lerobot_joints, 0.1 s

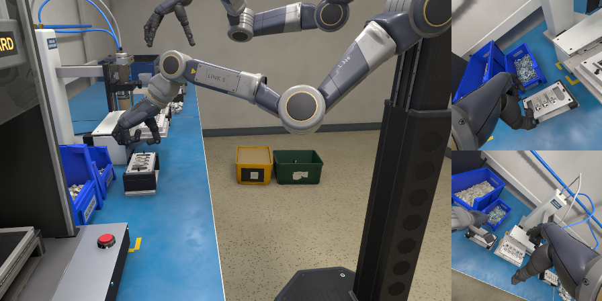R joints 24 86 -56 84 51 -99 45, 587 -113 365, 0 0 -100, 100 0 0, 96, tips 15 -12 123, 21 106 124, 4 106 125, -13 107 122, -28 104 102. L joints 1 53 -35 56 14 -67 34, 679 46 115, 0 -11 -99, -100 -4 1, 26, tips 16 -19 107, 16 -76 107, 6 -44 74, -10 -40 66, -21 -40 59. Torso joints 667. Camera 541 852 413, -10 -92 -37, -99 11 -1
{"right_j1.pos": 23.8, "right_j2.pos": 86.5, "right_j3.pos": -56.2, "right_j4.pos": 83.7, "right_j5.pos": 51.1, "right_j6.pos": -98.9, "right_j7.pos": 44.9, "right_grip.pos": 100, "right_thumb_x.pos": 14.9, "right_thumb_y.pos": -12.0, "right_thumb_z.pos": 123.1, "right_index_x.pos": 21.1, "right_index_y.pos": 105.6, "right_index_z.pos": 124.2, "right_middle_x.pos": 3.9, "right_middle_y.pos": 106.3, "right_middle_z.pos": 125.3, "right_ring_x.pos": -12.6, "right_ring_y.pos": 106.7, "right_ring_z.pos": 121.6, "right_little_x.pos": -28.2, "right_little_y.pos": 104.3, "right_little_z.pos": 102.2, "left_j1.pos": 0.9, "left_j2.pos": 53.0, "left_j3.pos": -35.0, "left_j4.pos": 55.7, "left_j5.pos": 13.6, "left_j6.pos": -67.1, "left_j7.pos": 34.1, "left_grip.pos": 27, "left_thumb_x.pos": 16.1, "left_thumb_y.pos": -18.8, "left_thumb_z.pos": 106.8, "left_index_x.pos": 16.2, "left_index_y.pos": -75.7, "left_index_z.pos": 107.3, "left_middle_x.pos": 6.3, "left_middle_y.pos": -43.5, "left_middle_z.pos": 74.1, "left_ring_x.pos": -9.7, "left_ring_y.pos": -40.4, "left_ring_z.pos": 66.2, "left_little_x.pos": -21.0, "left_little_y.pos": -39.6, "left_little_z.pos": 59.1, "t1.pos": 667.3}

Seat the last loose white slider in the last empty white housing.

{"right_j1.pos": 23.8, "right_j2.pos": 86.5, "right_j3.pos": -56.2, "right_j4.pos": 83.7, "right_j5.pos": 51.1, "right_j6.pos": -98.9, "right_j7.pos": 44.9, "right_grip.pos": 100, "right_thumb_x.pos": 14.9, "right_thumb_y.pos": -12.0, "right_thumb_z.pos": 123.1, "right_index_x.pos": 21.1, "right_index_y.pos": 105.6, "right_index_z.pos": 124.2, "right_middle_x.pos": 3.9, "right_middle_y.pos": 106.3, "right_middle_z.pos": 125.3, "right_ring_x.pos": -12.6, "right_ring_y.pos": 106.7, "right_ring_z.pos": 121.6, "right_little_x.pos": -28.2, "right_little_y.pos": 104.3, "right_little_z.pos": 102.2, "left_j1.pos": 3.6, "left_j2.pos": 48.0, "left_j3.pos": -37.3, "left_j4.pos": 68.6, "left_j5.pos": 10.0, "left_j6.pos": -75.4, "left_j7.pos": 34.2, "left_grip.pos": 27, "left_thumb_x.pos": 16.1, "left_thumb_y.pos": -18.7, "left_thumb_z.pos": 106.8, "left_index_x.pos": 16.9, "left_index_y.pos": -75.8, "left_index_z.pos": 107.2, "left_middle_x.pos": 6.3, "left_middle_y.pos": -43.5, "left_middle_z.pos": 73.3, "left_ring_x.pos": -9.7, "left_ring_y.pos": -40.3, "left_ring_z.pos": 66.0, "left_little_x.pos": -20.7, "left_little_y.pos": -39.6, "left_little_z.pos": 59.1, "t1.pos": 667.2}
